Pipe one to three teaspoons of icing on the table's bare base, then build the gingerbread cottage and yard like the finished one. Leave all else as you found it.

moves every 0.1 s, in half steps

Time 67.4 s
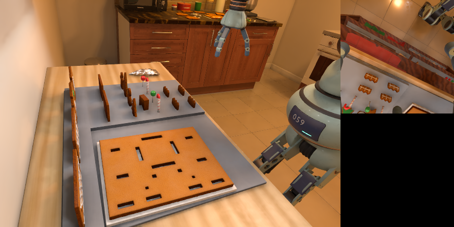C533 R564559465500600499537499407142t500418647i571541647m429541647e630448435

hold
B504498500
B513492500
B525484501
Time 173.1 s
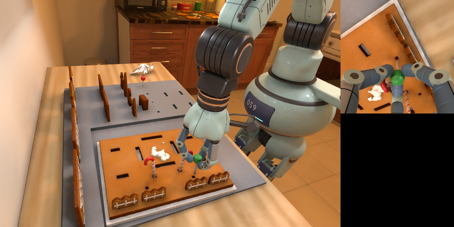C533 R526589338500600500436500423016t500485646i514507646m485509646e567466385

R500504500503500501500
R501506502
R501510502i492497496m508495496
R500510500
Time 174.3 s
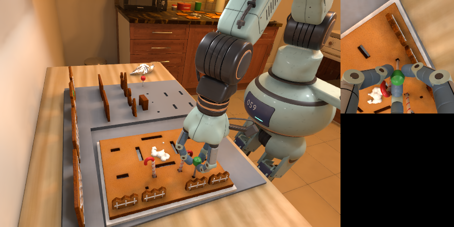C533 R526591338500600501436501423016t500485646i513508646m485508646e567467384

R500510500
R500510500
R500512500
R500512500
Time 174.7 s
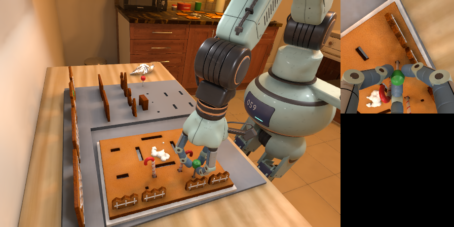C533 R526594338500600501436501423016t500485646i513508646m485508646e566468384

R500510500
hold
Ri493496497m509496496
hold
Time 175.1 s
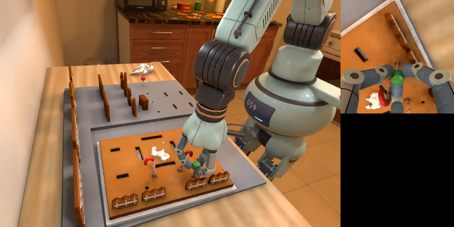C533 R526595338500600501436501423016t500485646i513508646m485509646e565469383

hold
Rt500503499i496498498m504497498
Rt500499500i499500500m500499500
Rt500498500i501501500m498501500
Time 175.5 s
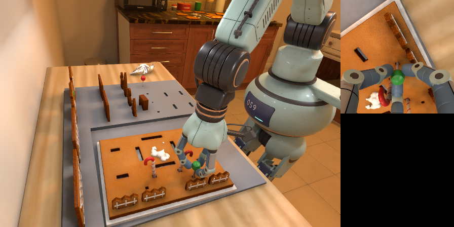C533 R526595338500600501436501423018t500484646i514508646m484509646e565469383

Rt500496500i503502500m496502500
Rt500488500i509506500m491506500
Rt500485500i513507500m487507500
Rt500488500i510506500m491505500
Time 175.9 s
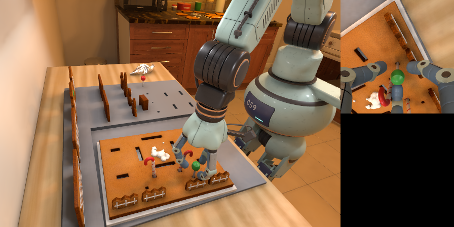C533 R526595338500600501436501423040t500472646i523514646m475514646e565469383

Rm495502500
Ri503502501m499501501
Ri503501501
hold
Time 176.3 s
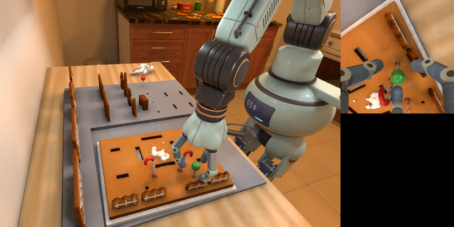C533 R526595338500600501436501423047t500468646i527516646m472516647e565469383

hold
R498490501
R499470503
R496450512
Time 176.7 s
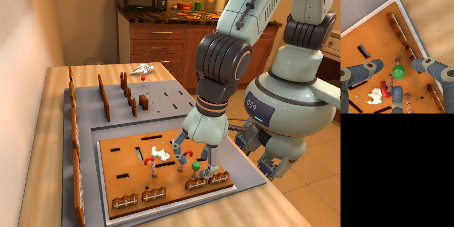C533 R526592338500600501436501423048t500468646i528516647m472516647e566467384

R491440530i499500500
R481446554
R471464578
R465484594
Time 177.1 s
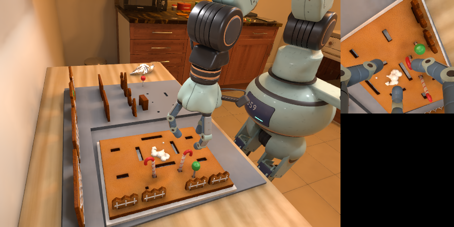C533 R521580352500600501436501423048t500468646i527516647m472516647e568459394

R461496603500498500500
R462504605
R464506607
R462506608
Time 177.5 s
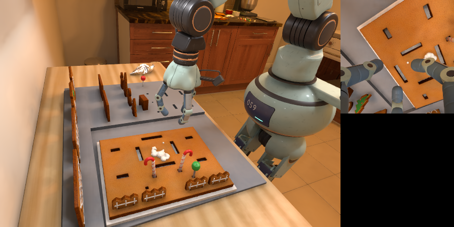C533 R513581372500600500437500423047t500468646i527516647m472516647e565456405

R459504607
R461506606
R462506608503498501500
R462506608
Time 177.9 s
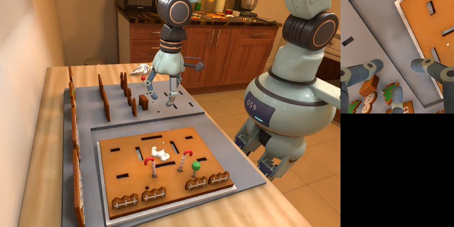C533 R503582399500600501437501422047t500468646i527516647m472516647e560455415

R460504609
R460504609500500500500
R461504606
R462506608
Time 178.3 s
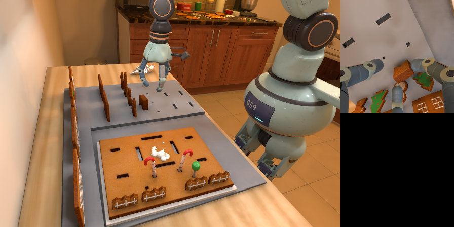C533 R494583423501600500437500422047t500468646i527516647m472516647e556457426

R461506606501498502500
R461504606
R464504607
R464506604
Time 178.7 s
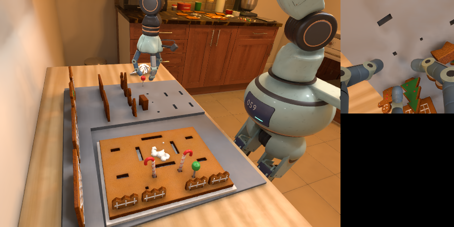C533 R486584446500600500438500421047t500468646i527516647m472516647e550462438

R466512593
R471518575
R481522551
R490520528
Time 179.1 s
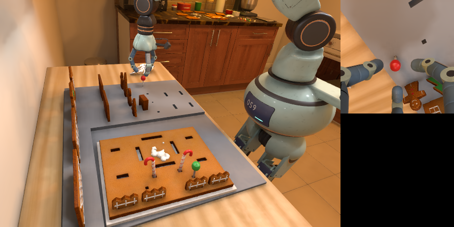C533 R481588461500600500438500421047t500468646i527516647m472516647e546468446

hold
hold
hold
hold
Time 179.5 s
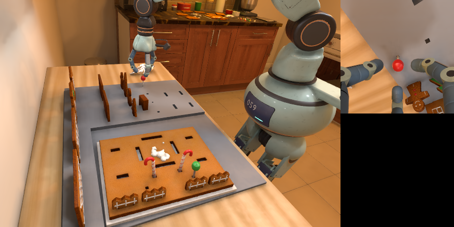C533 R480589461500600500438500421047t500468646i527516647m472516647e545469447

R501520497499498503500t500505501i495497500m506497500
R501536497501498504500t500511501i489494500m511494500
R501536497t500511500i489494500m511494500
R499528498t500509500
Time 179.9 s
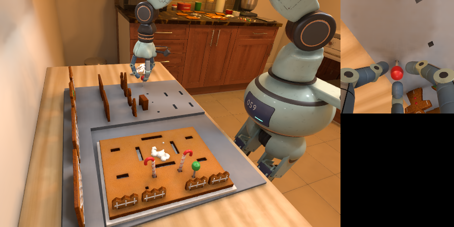C533 R480595461498600500439499421027t500478647i518511647m482511647e543471447

R500516500t500505498i495497497m506496497
R500506500t500505500i497498500m504498500
Rt500503499i496497499m504497499
Rt500505498i493496497m507496497
